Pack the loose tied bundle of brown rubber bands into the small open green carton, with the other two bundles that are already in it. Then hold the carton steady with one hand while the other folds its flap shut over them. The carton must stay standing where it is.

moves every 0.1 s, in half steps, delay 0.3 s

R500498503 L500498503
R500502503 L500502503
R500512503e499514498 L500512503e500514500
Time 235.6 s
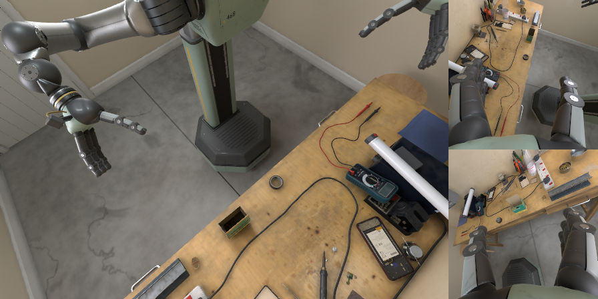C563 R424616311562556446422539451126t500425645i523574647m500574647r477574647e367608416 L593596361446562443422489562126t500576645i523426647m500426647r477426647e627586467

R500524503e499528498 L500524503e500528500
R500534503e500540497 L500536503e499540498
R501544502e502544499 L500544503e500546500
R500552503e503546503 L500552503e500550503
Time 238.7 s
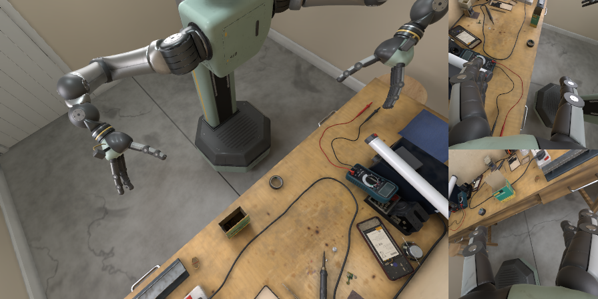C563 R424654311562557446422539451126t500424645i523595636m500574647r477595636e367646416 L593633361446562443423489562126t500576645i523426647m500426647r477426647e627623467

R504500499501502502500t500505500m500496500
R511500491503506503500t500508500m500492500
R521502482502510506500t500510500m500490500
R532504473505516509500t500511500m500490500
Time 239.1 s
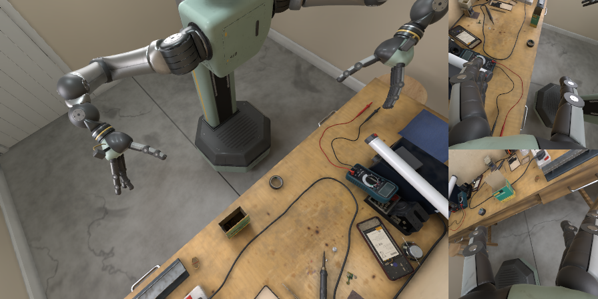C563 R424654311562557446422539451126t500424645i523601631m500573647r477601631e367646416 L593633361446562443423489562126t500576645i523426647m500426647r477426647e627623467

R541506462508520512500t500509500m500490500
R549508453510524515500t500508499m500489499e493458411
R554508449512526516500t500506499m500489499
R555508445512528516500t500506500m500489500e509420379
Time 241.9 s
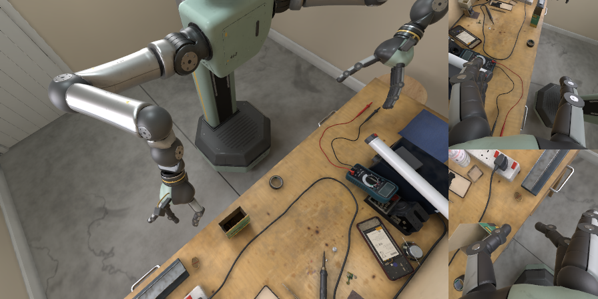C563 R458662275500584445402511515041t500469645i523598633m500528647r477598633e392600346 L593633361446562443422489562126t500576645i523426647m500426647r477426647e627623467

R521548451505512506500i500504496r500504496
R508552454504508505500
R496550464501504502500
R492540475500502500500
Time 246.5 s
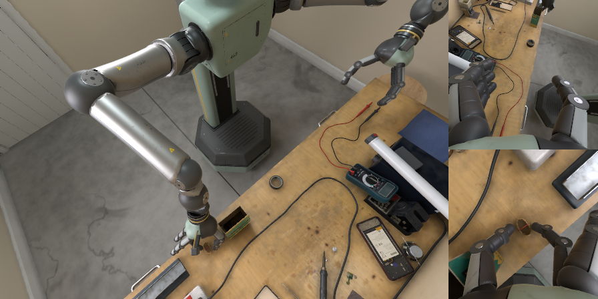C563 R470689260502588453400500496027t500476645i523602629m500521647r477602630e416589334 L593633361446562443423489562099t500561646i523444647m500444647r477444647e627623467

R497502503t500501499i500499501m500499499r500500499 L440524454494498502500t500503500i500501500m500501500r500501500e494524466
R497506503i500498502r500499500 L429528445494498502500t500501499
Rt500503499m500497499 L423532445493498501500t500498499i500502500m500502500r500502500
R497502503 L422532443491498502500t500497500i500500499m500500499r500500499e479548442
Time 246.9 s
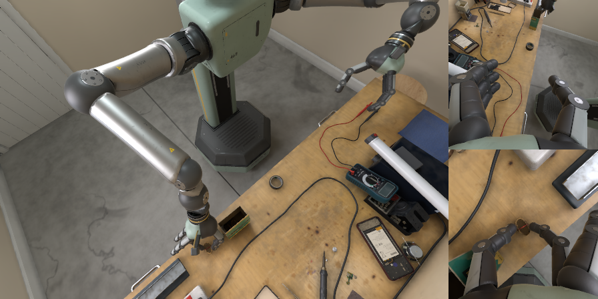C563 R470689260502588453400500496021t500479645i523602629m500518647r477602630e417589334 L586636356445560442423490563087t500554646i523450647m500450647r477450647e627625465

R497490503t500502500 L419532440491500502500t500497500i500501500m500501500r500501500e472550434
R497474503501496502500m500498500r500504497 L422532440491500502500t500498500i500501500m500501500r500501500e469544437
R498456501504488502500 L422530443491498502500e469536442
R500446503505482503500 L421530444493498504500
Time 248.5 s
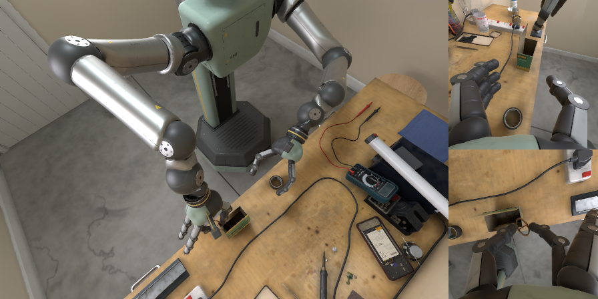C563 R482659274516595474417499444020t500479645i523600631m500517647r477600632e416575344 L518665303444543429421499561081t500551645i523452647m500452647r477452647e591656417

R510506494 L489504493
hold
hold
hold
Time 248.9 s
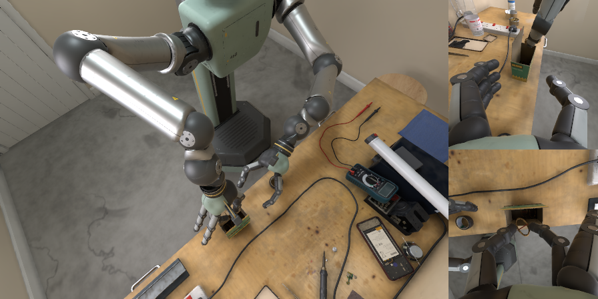C563 R491660280517596478422499438020t500479645i523600631m500517647r477600632e422572343 L509669296444541428421500561081t500550645i523452647m500452647r477452647e583658412

hold
R500498503
L501496504
hold
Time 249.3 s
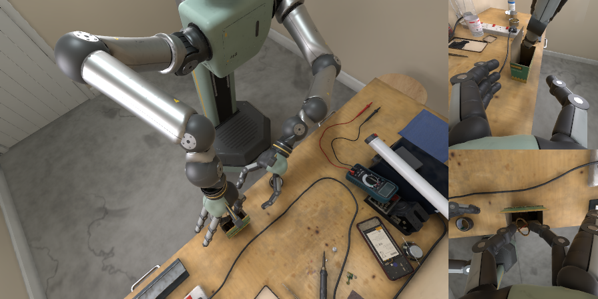C563 R491661279517596478422500438020t500479645i523600631m500517647r477600632e422573343 L509669295444541427421500561081t500550645i523452647m500452647r477452647e583658412

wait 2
R501504502503500500500 L495504497
R503510500505500503500 L491512489
R505518496508500506500 L485520479
R505524493509500508500 L479524473e470492481
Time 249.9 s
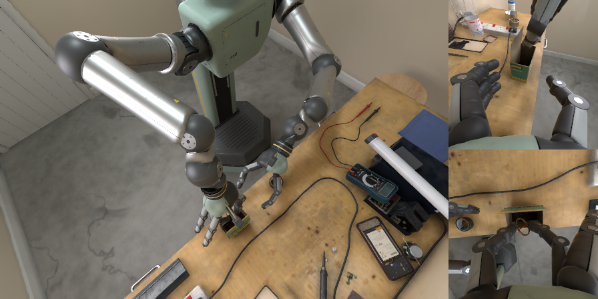C563 R491661279517596478422500438020t500479645i523600631m500517647r477600632e422573343 L509669296444541427421500561081t500550645i523452647m500452647r477452647e583658412

R505528496508502506500 L477526473
R503528497504502505500 L477524473
R501524502501500502500 L482518479
R501522502 L487510488
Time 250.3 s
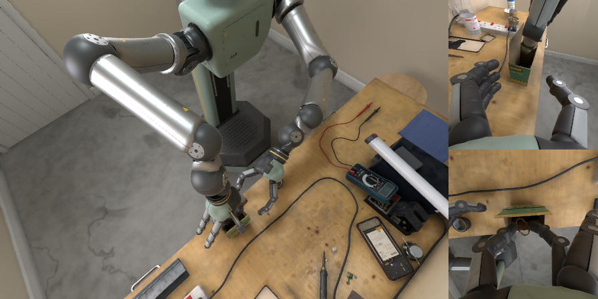C563 R492665278513598484422500438020t500479645i523600631m500517647r477600632e428573340 L506673291444541428421500561081t500550645i523452647m500452647r477452647e578658410

R501520502500500500500 L492504497500502500500
R501518502
R501508502
hold
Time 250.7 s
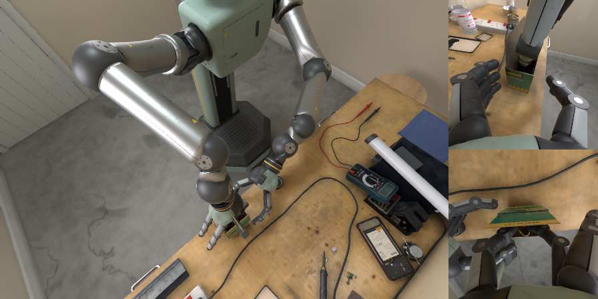C563 R492671277511598486421500438020t500479645i523600631m500517647r477600632e431575338 L501678286444541428421500561081t500550645i523452647m500452647r477452647e572657407

hold
hold
hold
Rt500501500m500499500
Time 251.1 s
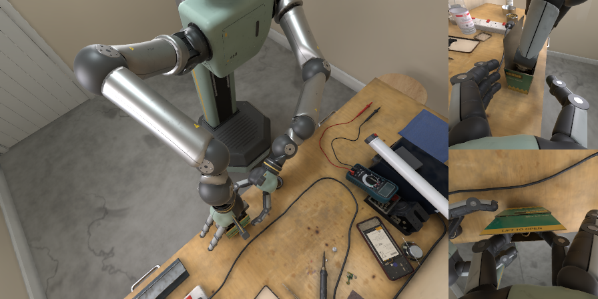C563 R493674277511598486421500438020t500479645i523600631m500517647r477600632e432576337 L501678285444541428421500562081t500550645i523452647m500452647r477452647e572657406

R500498503t500500499m500499500r500501500
Rt500499500m500501500
hold
Rt500498500m500502500r500500501
Rt500498500r500501500
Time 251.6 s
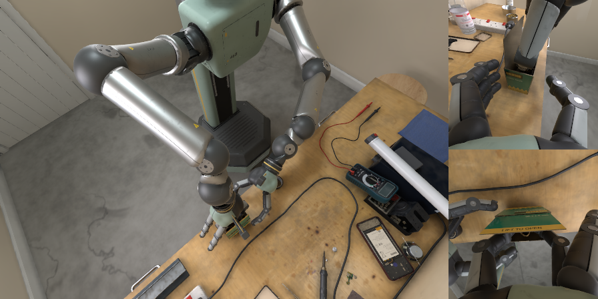C563 R492674277511598486421500438021t500479645i523600631m500518647r477599632e431576337 L501678285444541428421500562081t500550645i523452647m500452647r477452647e572657406

Rt500497500m500503500
Rt500498500i500501499m500503500r500501499
Rt500499500r500502498
Ri500502498
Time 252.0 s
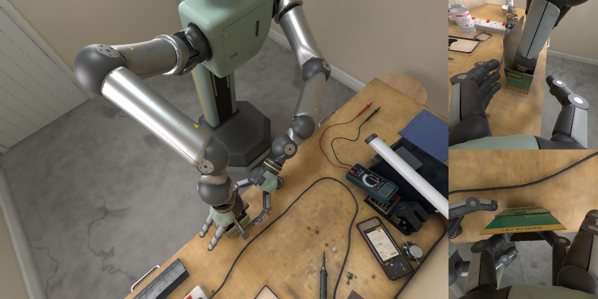C563 R492674277511598486421500438024t500477645i523600631m500519647r477600632e431576337 L501678285444541428421500562081t500550645i523452647m500452647r477452647e572657406

R500490503
R498478504r500501499
R498462504i500503497e495494507
R498444507495500497500
R498430504491500492500
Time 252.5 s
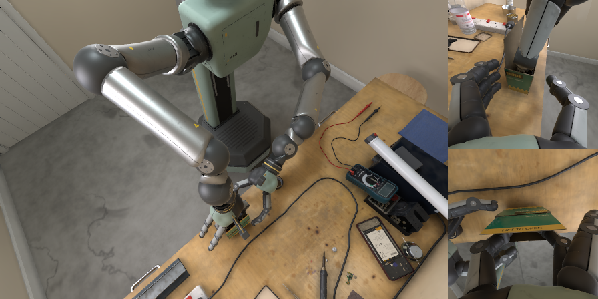C563 R492673277511598486421500438028t500476645i523600632m500522647r477602630e431575337 L501678285444541428421500562081t500550645i523452647m500452647r477452647e572657406

R500422500487500490500i500504496
R511440485484500487500 L497500500
R527470467483500486500 L495504494
R529492460484500487500 L491510487
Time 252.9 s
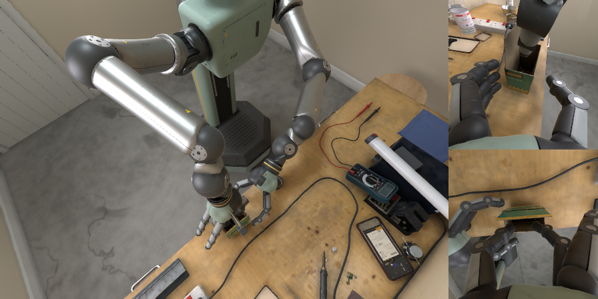C563 R492662278514597483421500438028t500476645i523600632m500522647r477602629e427572341 L501678285444541428421500562081t500550645i523452647m500452647r477452647e572657406

R522498468488500492500 L486512480500498500500
R514496483492500494500 L484512482
L485508489
L492504494
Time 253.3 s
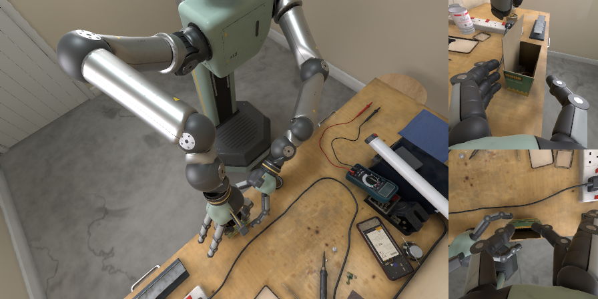C563 R497654271523593471421500438028t500476645i523600631m500522647r477602629e424572342 L500680284444541428421500562081t500550645i523452647m500452647r477452647e569656405

hold
R501498502
L500498503
hold
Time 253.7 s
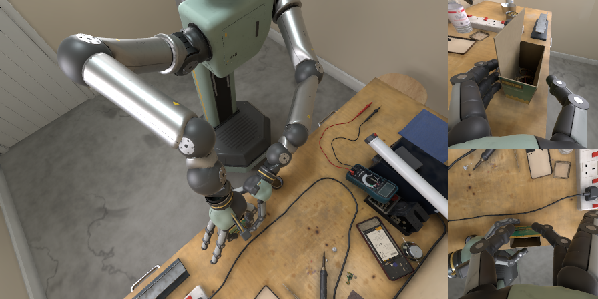C563 R498654268525591468421500438028t500476645i523600631m500522647r477602629e424573342 L497682280444541428421500561081t500550645i523452647m500452647r477452647e564655403

R498500504t500503500i500503498m500495500 Lt500497500i500503500m500503500r500503500
R500506503t500505500m500494500 Lt500493500i500507500m500507500r500507500
R500510503 Lt500490500i500510500m500510500r500510500
R500510503t500505500 Lt500490500i500511500m500511500r500511500
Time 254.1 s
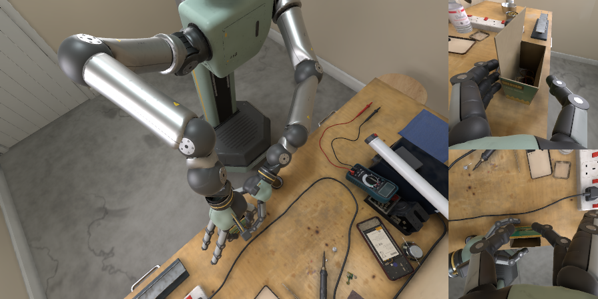C563 R498654268525591468421500438028t500476645i523600631m500522647r477602629e424573342 L497682280444541428421500561081t500550645i523452647m500452647r477452647e564655403

R500510503t500502499i500499501m500495498r500499501 Lt500492500i500512500m500512500r500512500
R500510503t500501500i500501500m500499499r500501500 Lt500493500i500510500m500510500r500510500
R500510503t500501500 Lt500491500i500505500m500505500r500505500
R501512504500498500500m500501501 Lt500495500i500504500m500504500r500504500
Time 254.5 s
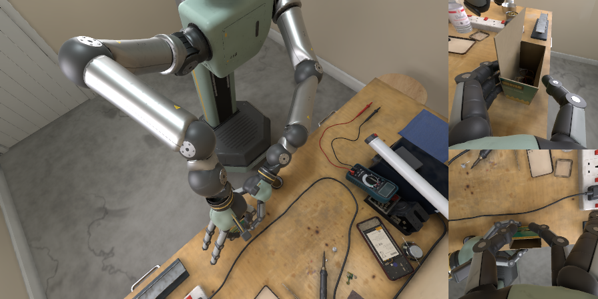C563 R498657268526591468421500438018t500481645i523602629m500516647r477602629e424574341 L497682280444541428421500561062t500542645i523462647m500462647r477462647e564655403

R500512506 Lt500499500i500501500m500501500r500501500
R497512505 Lr500503500
R492508512 Lt500499500
R485504523497500500500 Lt500497500i500502500m500502500
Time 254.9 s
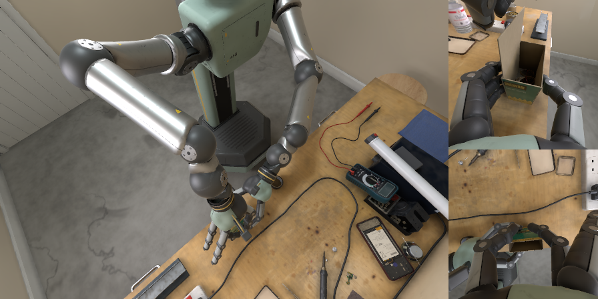C563 R498660269526591469422500437016t500482645i523602630m500515646r477602630e424575340 L497682280444541428421500561049t500536645i523469647m500469647r477468647e564655403

R481502527 Lt500497499
R479504528497500497500e463520506
R481508527495500497500 Lr500503499
R482514526493500495500
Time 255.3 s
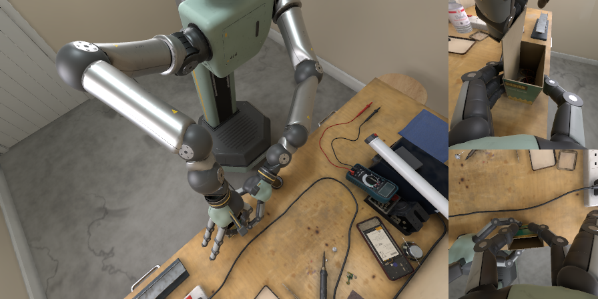C563 R496662272526591468422500437016t500482645i523602630m500516647r477601630e420576341 L497682280444541428421500561049t500536645i523470647m500470647r477469647e564655403

R485520523492500494500
R489524520493500495500
R493524516495500497500
R496520511497500497500
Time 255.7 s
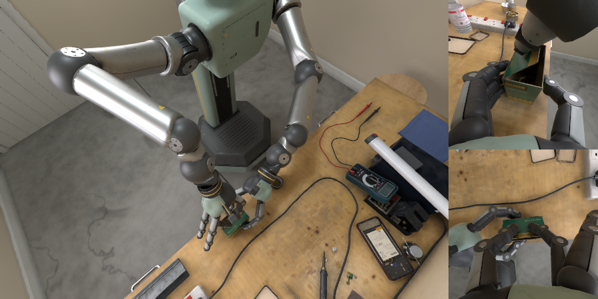C563 R492665277529589464422500437015t500482645i523602630m500515647r477601630e411580343 L497682280444541428421500561049t500536645i523471647m500470647r477469647e564655403

R498518507
R500516503
R500512503
hold
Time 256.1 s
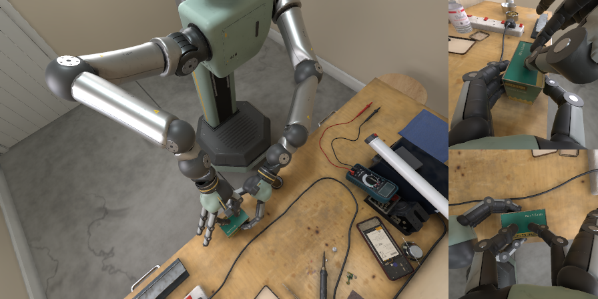C563 R491670279531587461422500437015t500482645i523602630m500515647r477601630e405586343 L497682280444541428421500561049t500536645i523471647m500470647r477469647e564655403

hold
hold
R500484503t500497500m500504500 Lt500499500r500501500
R498470504t500493500m500507500 Lt500501500m500501500r500501500
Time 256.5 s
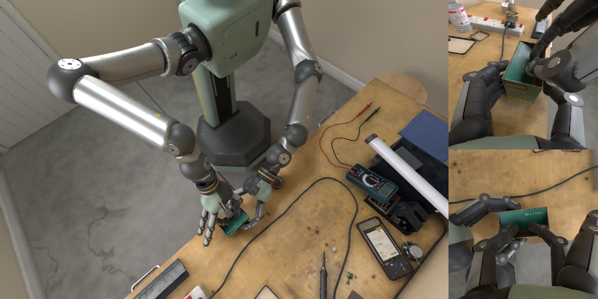C563 R490672279531587461422500437015t500482645i523602630m500515647r477601630e405587342 L497682280444541428421500561049t500536645i523471647m500470647r477469647e564655403

R494452508t500490500m500510500 Li500499500m500499500r500499500
R488436513t500488500m500512500 Lt500501500r500499500
R476422518 Lt500501500i500498500m500498500r500498500
R464418520 Lt500502500i500498500m500498500r500498500
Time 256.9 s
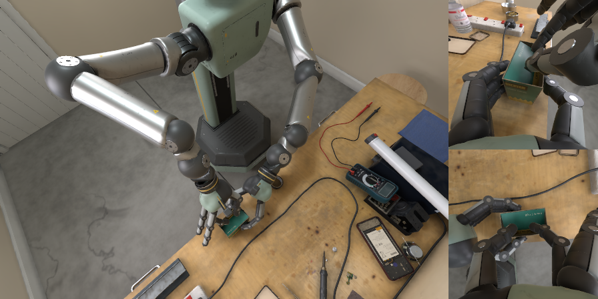C563 R490668279531587461422500437023t500479645i523602630m500520647r477601630e405586343 L497682280444541428421500561049t500537645i523471647m500470647r477469647e564655403

R463424518e471496530 Lt500505500i500494500m500494500r500495500
R469436516t500498500 L501496504t500508500i500488500m500489500r500491500
R479452513 L505492509t500511500i500486500m500487500r500488500
R487468509 L512486516t500512500i500485500m500486500r500487500
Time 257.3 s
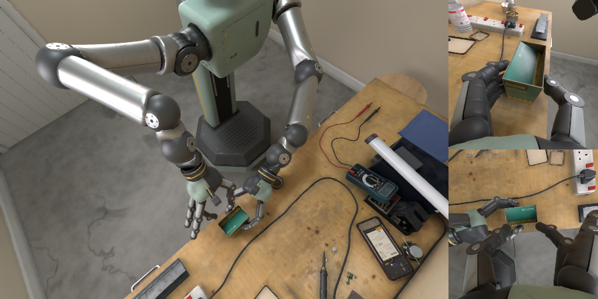C563 R484652283532586461422500437043t500469645i523602630m500530647r477601630e399583350 L497682280444541428421500561052t500538645i523470647m500469647r477467647e564655403

R494484505 L521478527t500513500i500487500m500487500r500487500e534500513
R498494504 L527472535t500510500i500490500m500490500r500490500
L532466544t500506500
L535460547t500501500
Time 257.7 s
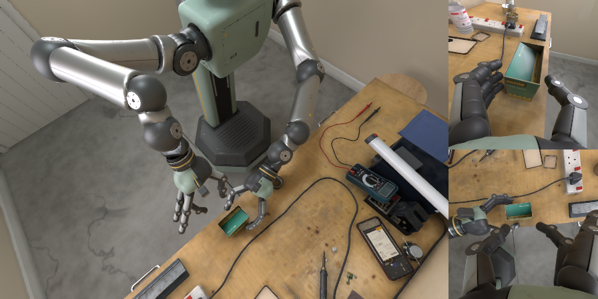C563 R480643285532587461422500437044t500468645i523602630m500530647r477601630e396582355 L499680282445541428421500561077t500549645i523454647m500454647r477454647e566656404

L539454551
L537450552
L532456546e544492523
R500498503 L526464536
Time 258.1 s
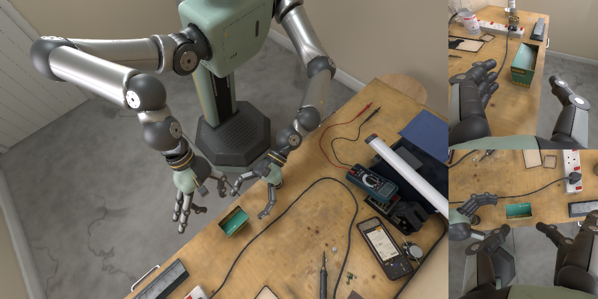C563 R480643285531587461422500437044t500468645i523602630m500530647r477601630e395581355 L506673291445541427421500561091t500556645i523447647m500447647r477447647e577658409

L521472527
L513480518
L506490510
hold
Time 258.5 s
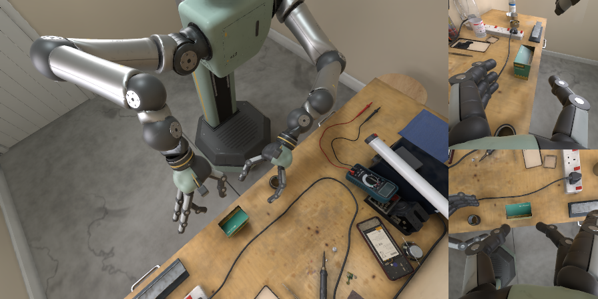C563 R480643285531587461422500437044t500468645i523602630m500530647r477601630e395581355 L513664300445541428421500561091t500555645i523447647m500447647r477447647e587657415

hold
hold
hold
hold
